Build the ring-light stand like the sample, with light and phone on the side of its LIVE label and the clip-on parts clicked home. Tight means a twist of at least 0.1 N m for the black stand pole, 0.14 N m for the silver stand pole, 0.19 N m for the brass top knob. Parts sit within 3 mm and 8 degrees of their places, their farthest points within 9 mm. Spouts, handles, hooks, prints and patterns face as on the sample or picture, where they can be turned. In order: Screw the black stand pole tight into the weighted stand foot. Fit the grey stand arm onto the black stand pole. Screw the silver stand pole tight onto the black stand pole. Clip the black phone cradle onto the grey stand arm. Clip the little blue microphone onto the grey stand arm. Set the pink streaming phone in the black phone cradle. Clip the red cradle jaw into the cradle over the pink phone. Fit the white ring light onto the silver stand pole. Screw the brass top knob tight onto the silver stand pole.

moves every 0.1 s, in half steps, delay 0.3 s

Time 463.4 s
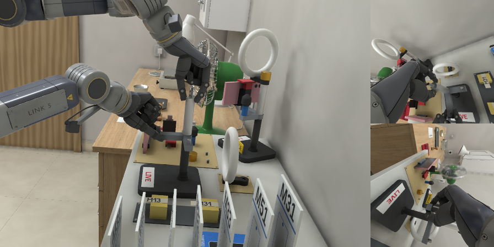C521 R491582439576565508490500600007t516531625i517561626m506545562r490543556l478541551e410563351 L508557440500600500408500461001t505465624i525442625m507456569r490458562l479459556e457509504

L499500504t498503500i504496500
Lt502505500i498494500
Lt509507500i491493500
Lt514507500i487494500
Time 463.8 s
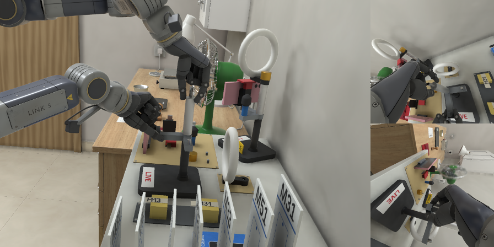C521 R491582439576565508490500600007t516531625i517561626m506545562r490543556l478541551e410563351 L509557440500600500408500461002t501466624i530441625m507456569r490458562l479459556e457509504

Lt513503500i489497500
Lt508497499i494504499
Lt503488498i499512498
Lt501482496i502518496
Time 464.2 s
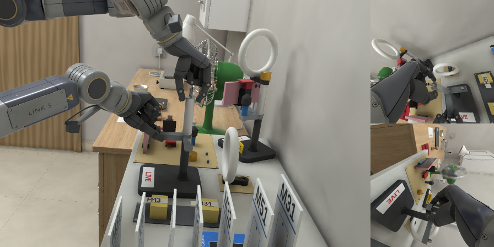C521 R491582439576565508490500600007t516531625i517561626m506545562r490543556l478541551e410563351 L508557440500600500408500461013t514472624i517433625m507456569r490458562l479459556e457509504

Lt497484496i503517496
Li503517495
Lt497484495i503517494
Lt498483495i503517494
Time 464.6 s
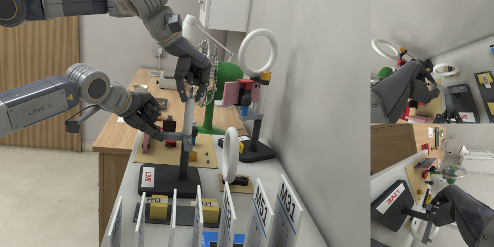C521 R491582439576565508490500600007t516531625i517561626m506545562r490543556l478541551e410563351 L508557440500600500408500461007t516469624i516437626m507456569r490458562l479459556e457509504

Lt499482495i504517494
Lt500481495i504517494
Lt501480496i502518494
Li500518494
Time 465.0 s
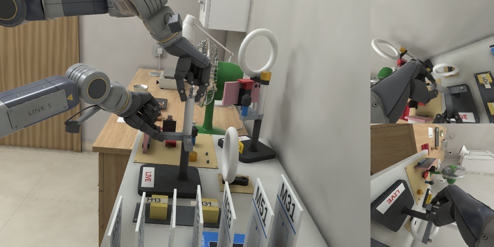C521 R491582439576565508490500600007t516531625i517561626m506545562r490543556l478541551e410563351 L509557440500600500408500461006t511468624i519438626m507456569r490458562l479459556e457509504

Lt504481496
Lt498498500i503502500
Lt497501500i504498500
Lt496502500i504497500
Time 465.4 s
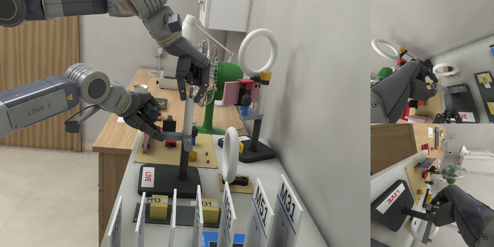C521 R491582439576565508490500600007t516531625i517561626m506545562r490543556l478541551e410563351 L508557440500600500408500461000t504464624i526442625m507456569r490458562l479459556e457509504

Lt499504500i500495500
Lt506507500i494493500
Lt513507500i488493500
Lt515505500i487496500
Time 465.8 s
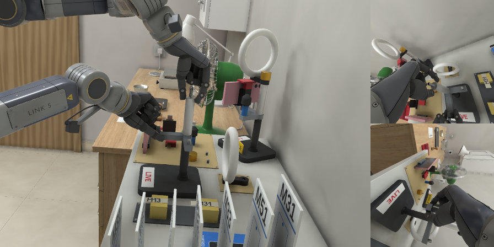C521 R491582439576565508490500600007t516531625i517561626m506545562r490543556l478541551e410563351 L509557440500600500408500461004t500466624i530439625m507456569r490458562l479459556e457509504

Lt510500499i492501499
Lt505491498i498510498
Lt501484496i501517496
Lt500483496i502517496
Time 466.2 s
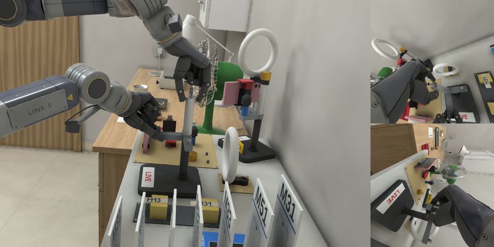C521 R491582439576565508490500600007t516531625i517561626m506545562r490543556l478541551e410563351 L508557440500600500408500461013t516472624i516433625m507456569r490458562l479459556e457509504

Lt497484496i503517495
Lt497484496
Lt497483495i504517494
Lt498482495
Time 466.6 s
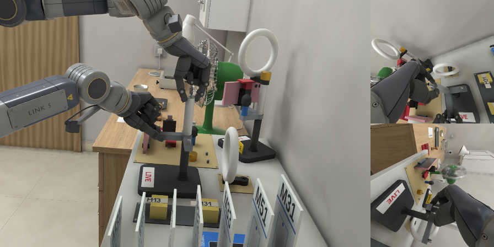C521 R491582439576565508490500600007t516531625i517561626m506545562r490543556l478541551e410563351 L508557440500600500408500461007t516469624i516437625m507456569r490458562l479459556e457509504

Lt499481495i503518494
Li502518494
Lt502481496
Lt504481496i500518494
